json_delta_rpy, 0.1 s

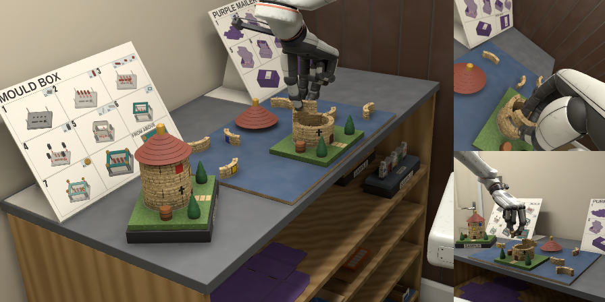R 526 -50 141, 1 0 -100, -18 -98 0, 10, tips 21 50 176, 33 82 178, 8 81 178, -15 61 80, -31 59 72. Base. Camera 31 1316 708, 41 -80 -43, -90 -43 -6

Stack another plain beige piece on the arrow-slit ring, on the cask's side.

{"arm": {"position": {"x": 0.1, "y": -0.1, "z": -2.1}, "rotation": {"roll": 0.0, "pitch": 0.1, "yaw": -0.6}, "grip": 0.00}}
